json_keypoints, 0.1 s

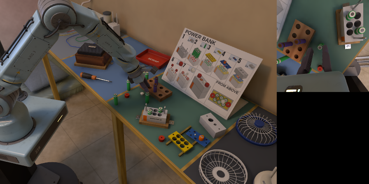R 559 297 98, 51 2 -86, 6 -100 1, 27. Base. Camera 706 -487 725, -18 76 -63, 97 23 0
{"arm": {"points": [498.4, 293.7, 200.9, 557.8, 319.8, 97.3, 560.8, 273.3, 97.8]}, "base": [0.0, 0.0, 0.000]}

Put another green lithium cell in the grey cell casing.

{"arm": {"points": [499.5, 292.9, 196.2, 557.9, 319.9, 92.3, 561.0, 273.4, 92.4]}, "base": [0.0, -0.1, 0.000]}
